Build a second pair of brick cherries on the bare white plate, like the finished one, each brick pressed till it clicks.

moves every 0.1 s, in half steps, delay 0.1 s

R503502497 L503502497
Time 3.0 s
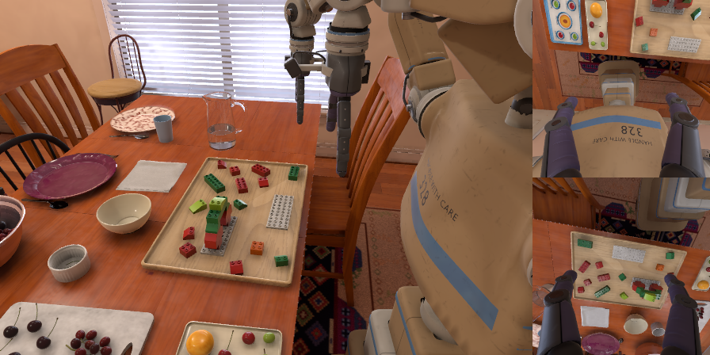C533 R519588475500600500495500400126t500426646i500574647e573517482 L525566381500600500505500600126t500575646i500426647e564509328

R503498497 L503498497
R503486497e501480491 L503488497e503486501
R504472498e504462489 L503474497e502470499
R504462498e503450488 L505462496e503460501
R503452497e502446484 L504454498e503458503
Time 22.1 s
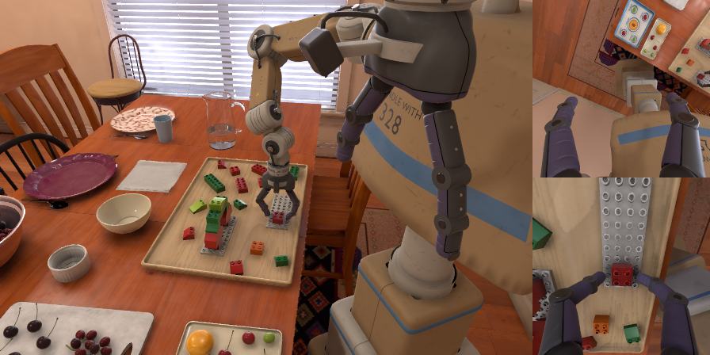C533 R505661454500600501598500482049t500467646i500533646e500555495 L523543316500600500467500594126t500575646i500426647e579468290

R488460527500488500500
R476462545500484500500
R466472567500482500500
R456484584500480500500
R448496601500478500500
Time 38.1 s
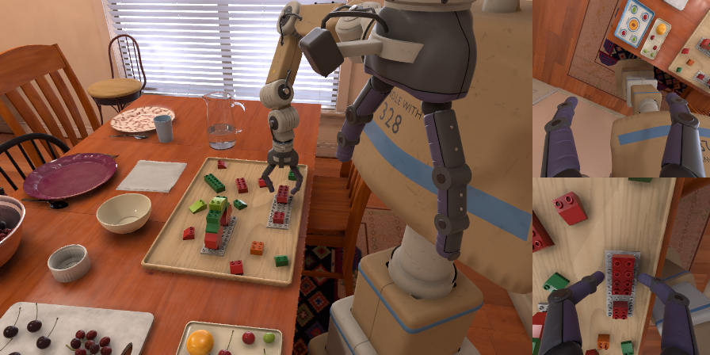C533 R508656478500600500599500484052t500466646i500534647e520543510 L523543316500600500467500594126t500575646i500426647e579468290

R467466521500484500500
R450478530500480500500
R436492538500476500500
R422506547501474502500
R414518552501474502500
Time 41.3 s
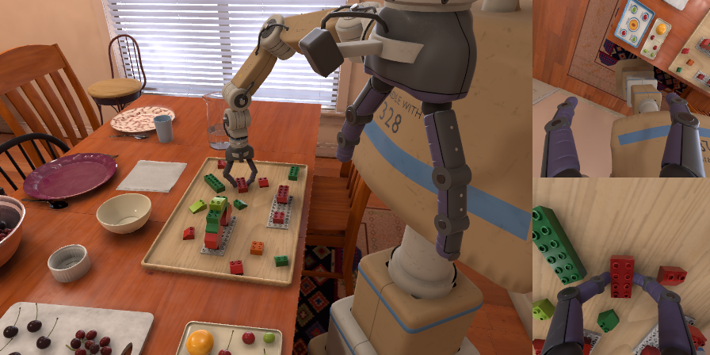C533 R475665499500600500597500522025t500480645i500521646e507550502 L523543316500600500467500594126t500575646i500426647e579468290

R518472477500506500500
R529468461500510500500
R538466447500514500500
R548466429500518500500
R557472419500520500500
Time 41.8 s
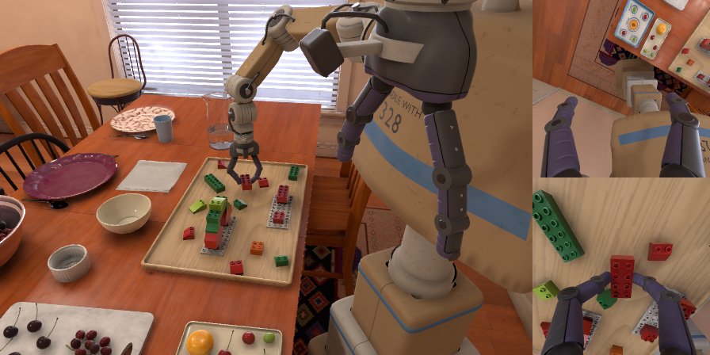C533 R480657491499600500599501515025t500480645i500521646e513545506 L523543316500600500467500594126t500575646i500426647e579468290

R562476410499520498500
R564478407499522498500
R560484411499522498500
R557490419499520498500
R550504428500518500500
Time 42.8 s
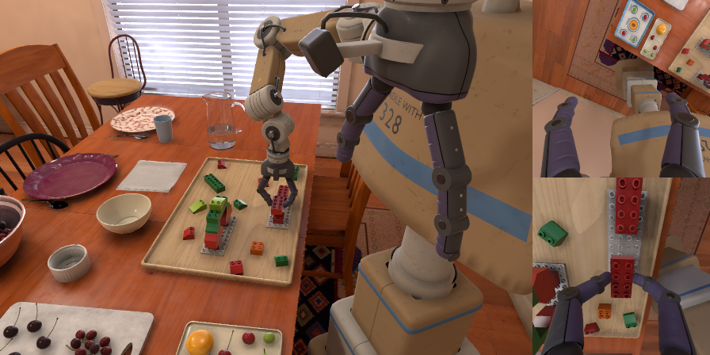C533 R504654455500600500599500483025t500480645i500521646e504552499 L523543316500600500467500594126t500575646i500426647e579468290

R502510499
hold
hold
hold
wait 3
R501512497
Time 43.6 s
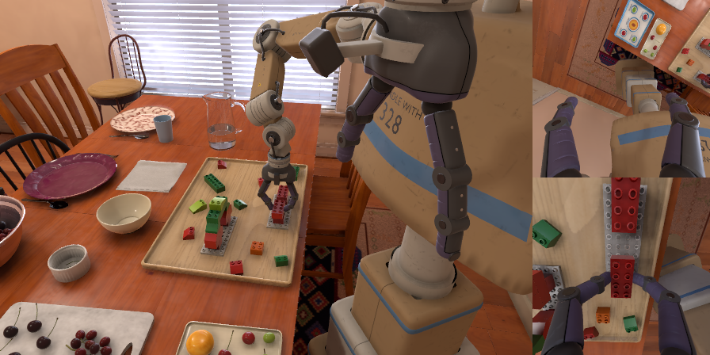C533 R505656454500600500598500482025t500480645i500521646e503553498 L523543316500600500467500594126t500575646i500426647e579468290

R503522497500498500500
R506516498
R509504501
hold
R503502503
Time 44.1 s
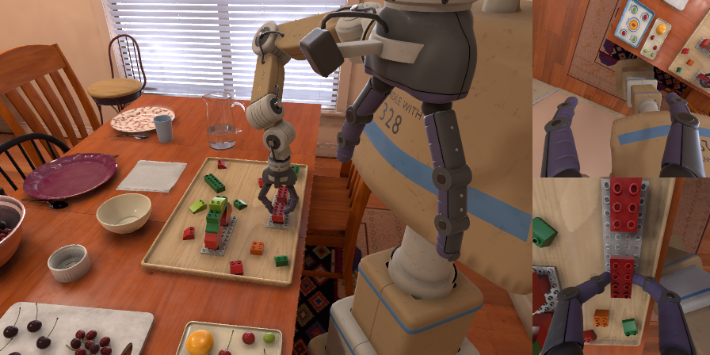C533 R505658454500600500599500483025t500479645i500521646e503554497 L523543316500600500467500594126t500575646i500426647e579468290

R498502501
R497502497
R498508496
R502516499
R502520499
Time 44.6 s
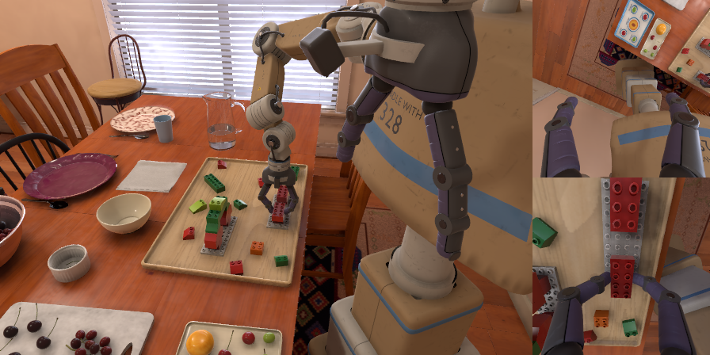C533 R505659454500600500599500483025t500480645i500521646e503555497 L523543316500600500467500594126t500575646i500426647e579468290

R502520499
R504520498
hold
hold
R502512499t500514495i500479493
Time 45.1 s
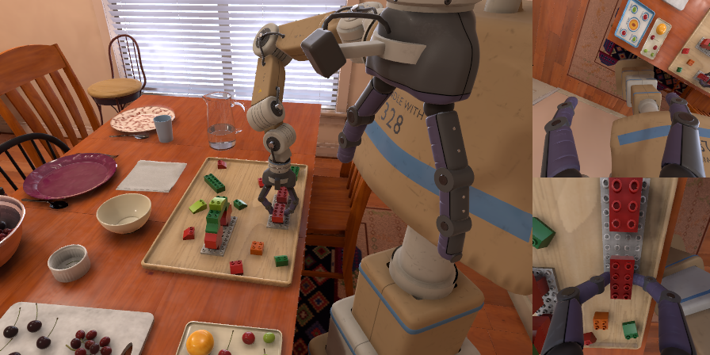C533 R505660454500600500599500483024t500480645i500521645e503555497 L524544316500600500467500594126t500575646i500426647e579468290

R502506499t500501500i500500501
R502504499t500498500i500502500
R504502498t500496500i500503500
R504494498t500489500i500509500
R504486498t500486501i500512501
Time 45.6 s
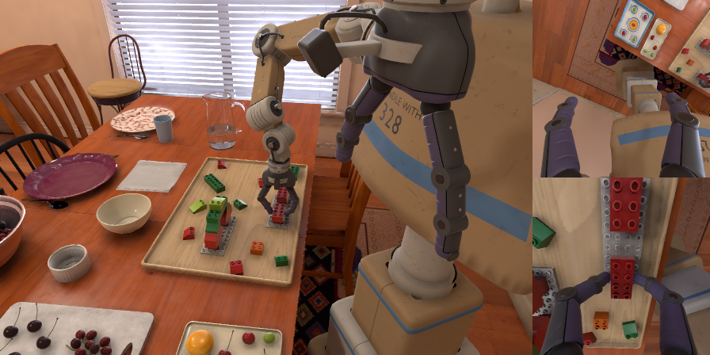C533 R505660454500600500599500483032t500476645i500524646e503555497 L523543316500600500467500594126t500575646i500426647e579468290

R501474497501498502500t500491501i500510501
R497464493501494502500
R489462479500490500500i500501500
R480466463500488500500
R469476444500486500500
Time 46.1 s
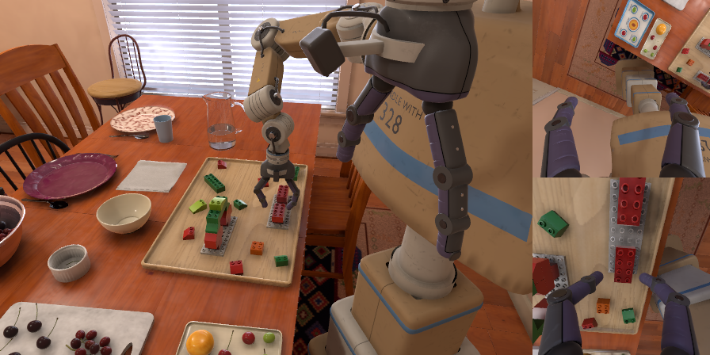C533 R503651451499600500599501488053t500465646i500535647e502552497 L523543316500600500467500594126t500575646i500426647e579468290

R458488429502484499500
R450504415502482499500e430510413
R443512403500482500500
R445516402500482500500
R445518402500482500500
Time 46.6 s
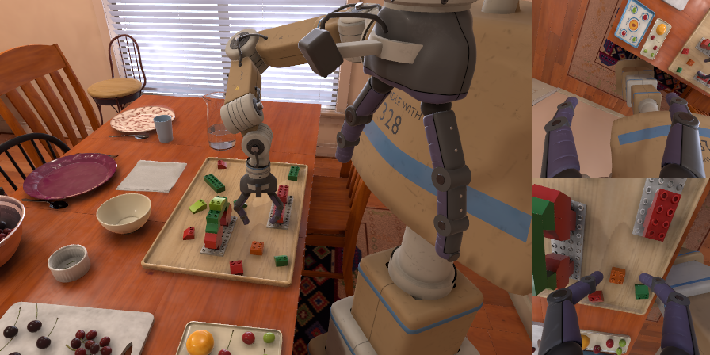C533 R490650430500600500600500504053t500465646i500535647e487555479 L523543316500600500467500594126t500575646i500426647e579468290

R449524411500484500500
R458526427499486503500
R469526444499490503500
R479524461499492503500
R488520477
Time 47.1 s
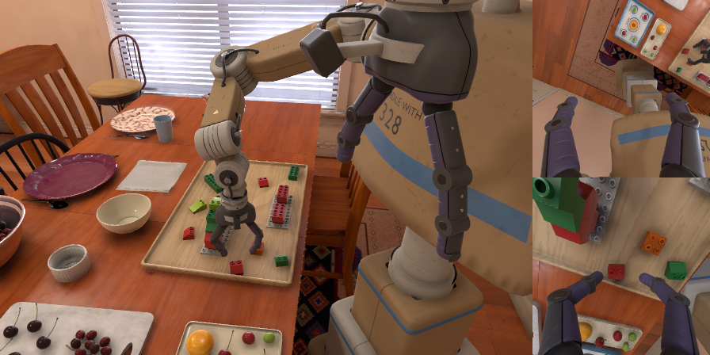C533 R478656410500600500599500517053t500465646i500535647e480560456 L523543316500600500467500594126t500575646i500426647e579468290

R496514491
R501508497500500500500
hold
R503502501
hold
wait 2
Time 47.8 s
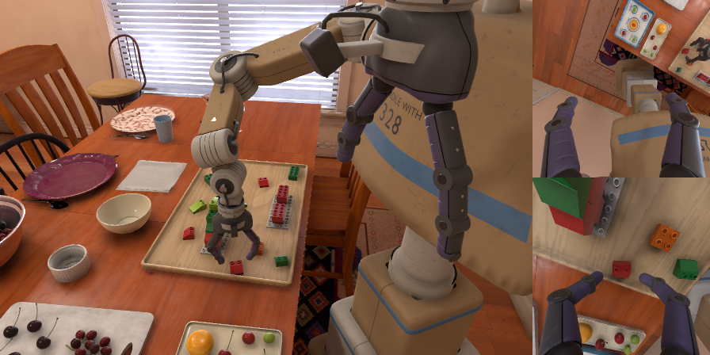C533 R477659408500600500598500518053t500465646i500535647e480562453 L523543316500600500467500594126t500575646i500426647e579468290

R501518502t500505500i500495500
R501534502500502500500
R503534501t500505500i500495500
R503524501t500505500i500495500
R502512499t500505500i500495500
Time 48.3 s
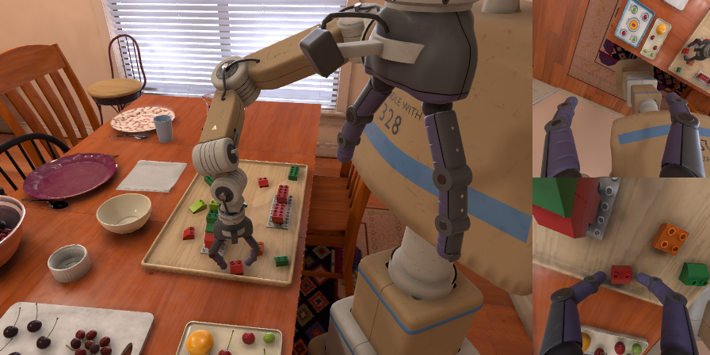C533 R477664408500600500599500517043t500470646i500530647e481565452 L523543316500600500467500594126t500575646i500426647e579468290

Rt500505500i500495500
Rt500505500i500495500
R503502501t500505500i500495500
Rt500505500i500495500
Rt500501500i500499500
Rt500510497i500485495
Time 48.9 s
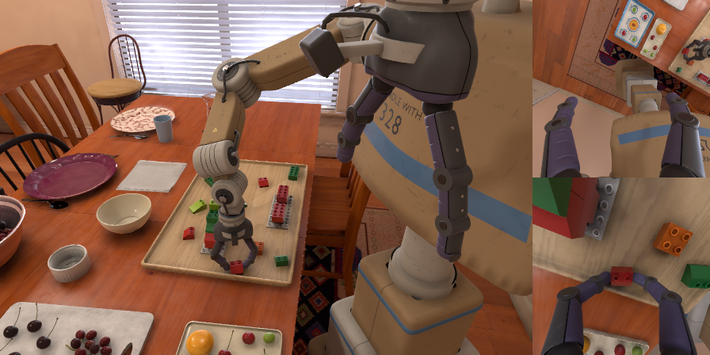C533 R476665408500600500599500517029t500478646i500523647e481565452 L523543316500600500467500594126t500575646i500426647e579468290

Rt500520491i500470486
Rt500527487i500461479
hold
R502498499t500526487i500461479
R502490499t500526488
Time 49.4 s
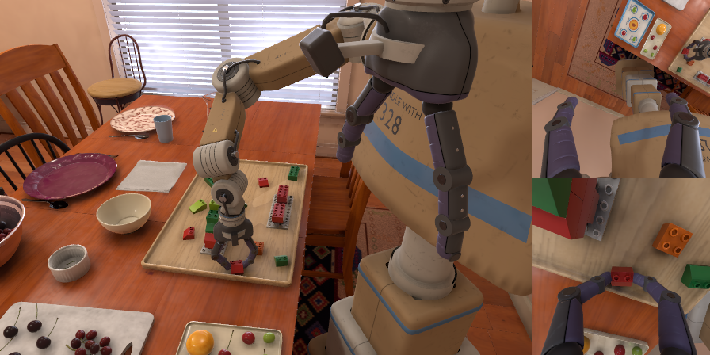C533 R477665408500600500599500517025t500480645i500521646e481565452 L523543316500600500467500594126t500575646i500426647e579468290

R505482507500502500500
R512474519500506500500
R524466535500510500500
R536462552500512500500e503470558
R547462569500516500500e510466574
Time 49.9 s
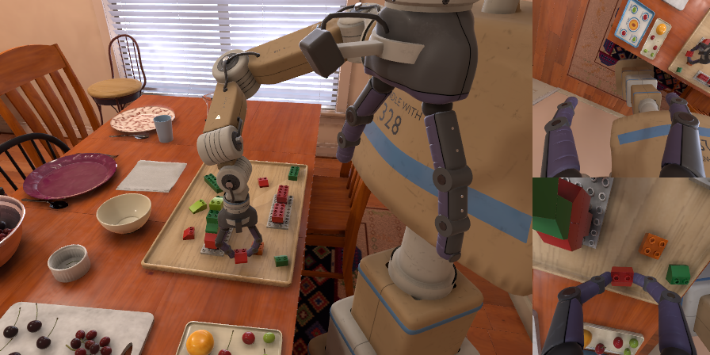C533 R480658414500600500599500512025t500480645i500522646e481562458 L523543316500600500467500594126t500575646i500426647e579468290

R555466583500518500500
R563470597500520500500
R566474598500520500500
R563482590501520497500
R553492577501518497500
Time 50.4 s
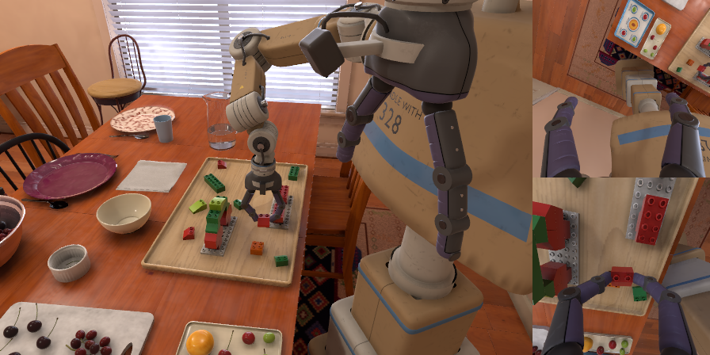C533 R496649438499600500600501494025t500480645i500522646e489555482 L523543316500600500467500594126t500575646i500426647e579468290

R542502562502514499500
R531508546500510500500
R521512528500506500500
R513514514
R506512504
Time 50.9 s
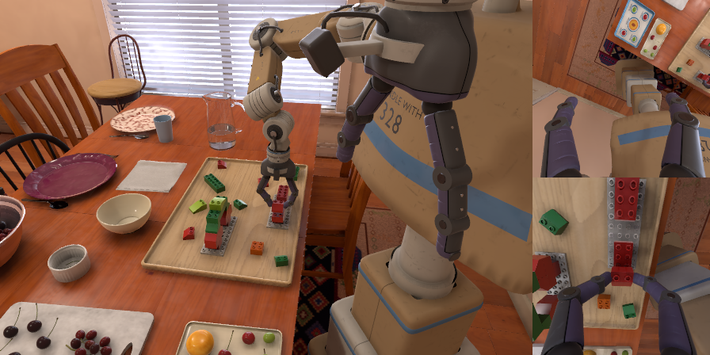C533 R504650451500600500599500484025t500480645i500522646e501552496 L523543316500600500467500594126t500575646i500426647e579468290

hold
R502504499
R502502499500502500500
hold
R502502499500500500500
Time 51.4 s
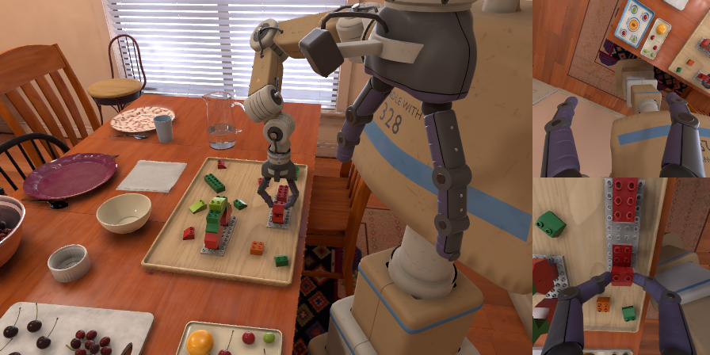C533 R504651451500600500599500483025t500480645i500522646e502553497 L523543316500600500467500594126t500575646i500426647e579468290

R502502499
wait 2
R502512499
R504522500502500499500
R500516500
R497504497
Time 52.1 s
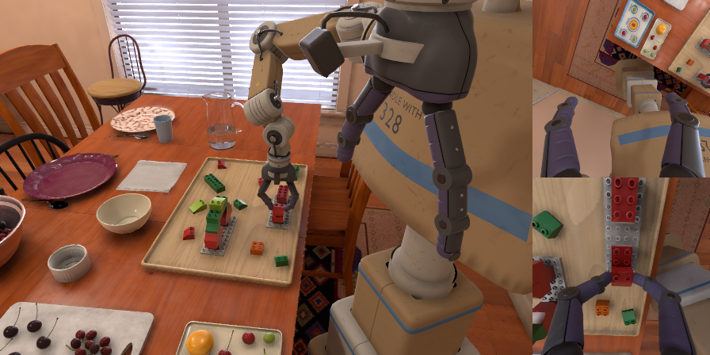C533 R505654451500600501599500484025t500480645i500522646e501554496 L523543316500600500467500594126t500575646i500426647e579468290

R496504495
hold
R504502498
R506504499
R504510500
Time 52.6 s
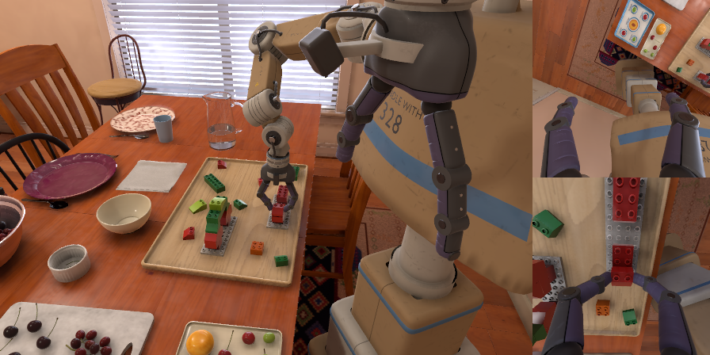C533 R504654451500600501599500484025t500480645i500521646e501554496 L523543316500600500467500594126t500575646i500426647e579468290

R502516499
R502520499
R502520499
R502520499
hold
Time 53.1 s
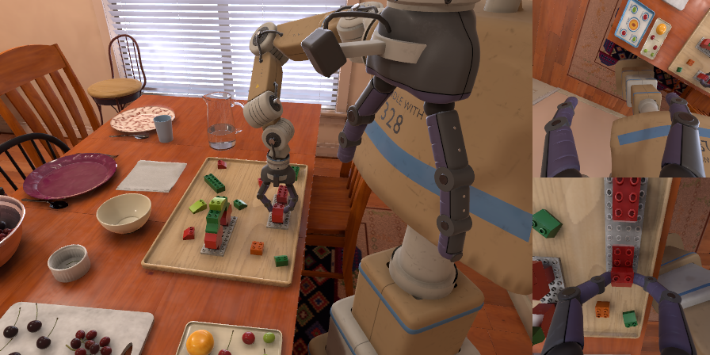C533 R504655451500600501599500484024t500480645i500521645e501555495 L524543316500600500467500594126t500575646i500426647e579468290

hold
R502512499t500520492i500470487
R504506498t500507498i500489497
R504504498t500499500i500500501
R504500498t500497500i500502500
R502494499500498500500t500495500i500504500
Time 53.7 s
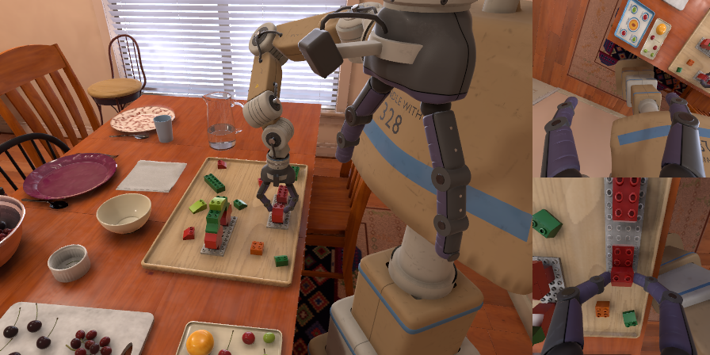C533 R504655451500600501599500484028t500478645i500523646e501555495 L523544316500600500467500594126t500575646i500426647e579468290

R502486499500496500500t500487500i500512500
R499472498501490502500t500487501i500512501
R495460493501482502500t500492501i500508501
R480452485500470500500
R466450476502460499500e471474482
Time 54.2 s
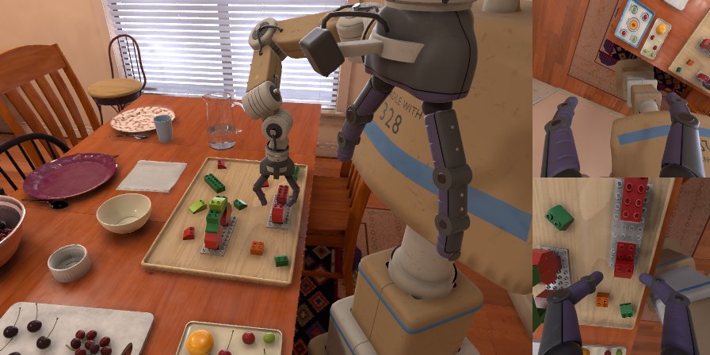C533 R503647450500600501600500494053t500465646i500535647e501552496 L523543316500600500467500594126t500575646i500426647e579468290

R446452466502452499500e460472467
R432458458502446499500e457476460
R416466451500442500500e454468454
R405474452500440500500e454464448
R398480466500440500500
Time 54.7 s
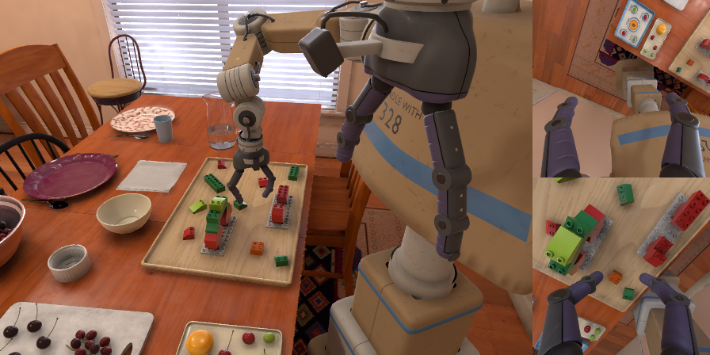C533 R484636440500600501591500541053t500465646i500535647e491545488 L523543316500600500467500594126t500575646i500426647e579468290

R392484477500440500500
R393492494501440502500
R391498505499438503500
R402512514499440503500
R418526516501440502500
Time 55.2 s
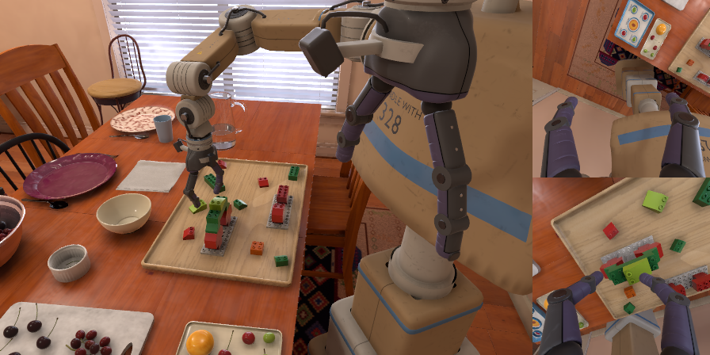C533 R455633437500600500555500584053t500465646i500535647e483541477 L523543316500600500467500594126t500575646i500426647e579468290

R436544514501440502500
R455560511501440502500
R476572506501446502500
R493578503501456502500
R501572502501466502500
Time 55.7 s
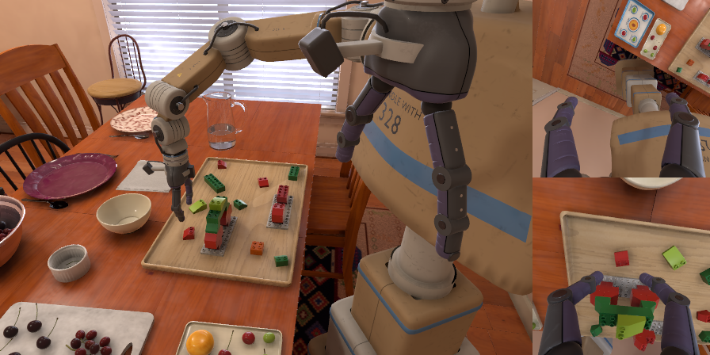C533 R441647440501600500505500600053t500465646i500535647e479546465 L523543316500600500467500594126t500575646i500426647e579468290

R504558500499476503500
R504538500499486503500
R504526500
R502512499
hold
